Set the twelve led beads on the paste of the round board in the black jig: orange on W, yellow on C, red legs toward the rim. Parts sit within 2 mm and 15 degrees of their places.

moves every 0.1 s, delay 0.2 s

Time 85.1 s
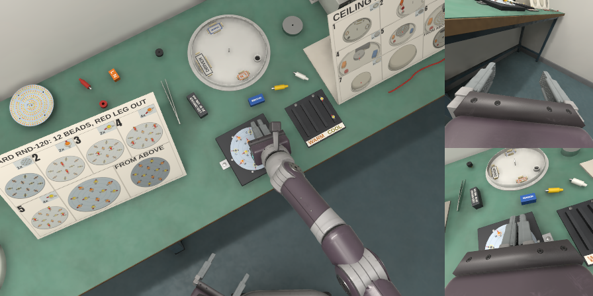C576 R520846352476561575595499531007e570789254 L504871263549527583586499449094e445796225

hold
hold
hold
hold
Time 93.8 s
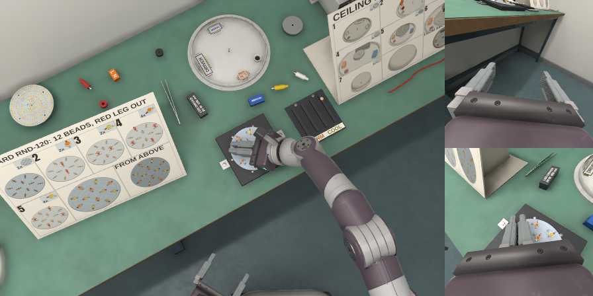C576 R506848337423561520525500597007e575778271 L504871263550526583586499449094e444796225

R501500499
hold
hold
R501499499500500500515
hold
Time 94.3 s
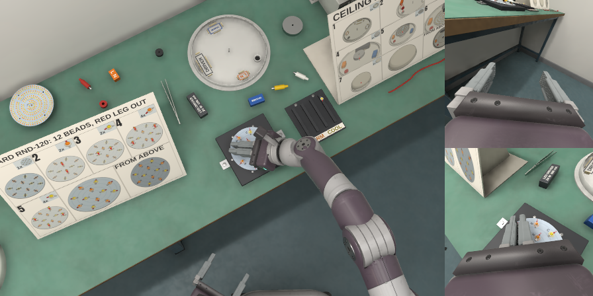C576 R507849337423561520526500597007e575779271 L504871263550526583586499449094e444796225

hold
hold
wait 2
R502494500
R505489502500502500500
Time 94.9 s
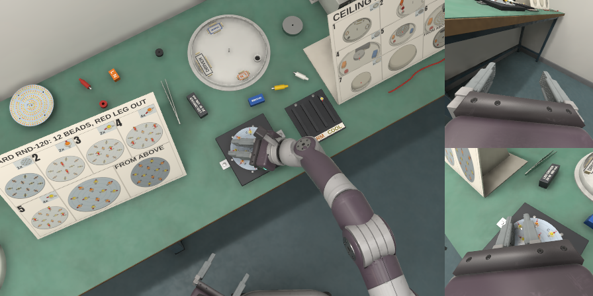C576 R507849337423561520526500597022e575779271 L504871263550526583586499449094e444796225

R514487507500505500500
R523488513500509500500
R531492519500512500500
R537497522500514500500
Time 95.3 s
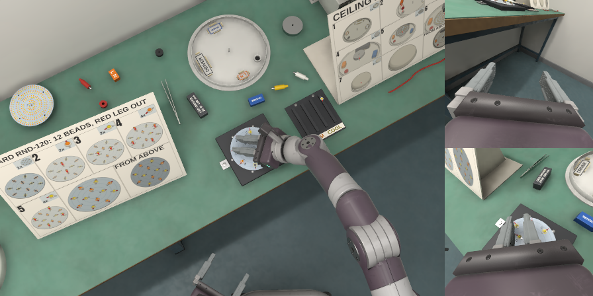C576 R512845341425561526533500594022e578775270 L504871263550526583586499449094e444796225

R539499523500514500500
R538498523500515500500
R538499522500515499500
R539499523500515499500
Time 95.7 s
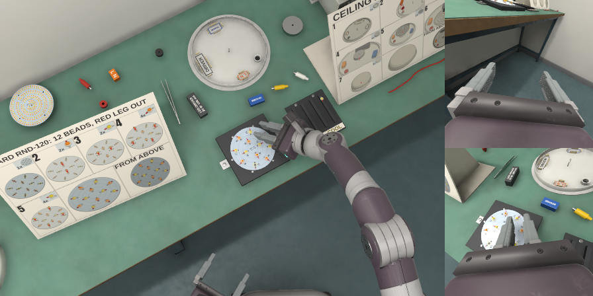C576 R528844351432561541552501585022e584773270 L504871263550526583586499449094e444796225

R538499523500514499500
R538499523500515500500
R538499523500515500500
R538499522500515499500
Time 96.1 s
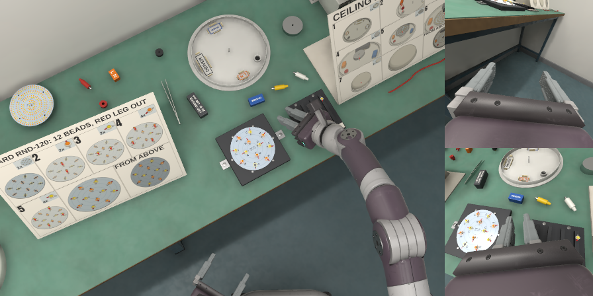C576 R545844361443562555570501572022e590772271 L504871263550526583586499449094e444796225

R538501523500515499500
R537503522500514500500
R531506518501512500500
R524508513501509500500
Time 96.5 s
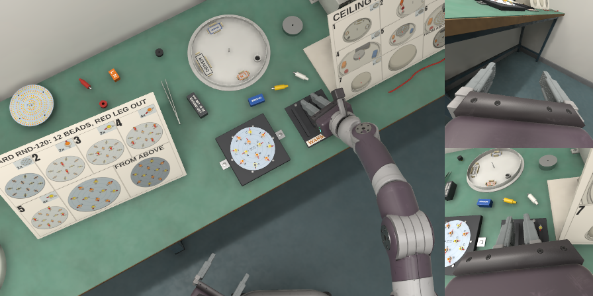C576 R561845371457562565584501555022e594775274 L504871263549526583586499449094e444796225

R514506507500505499500
R506501503500503499500
R502500500
hold
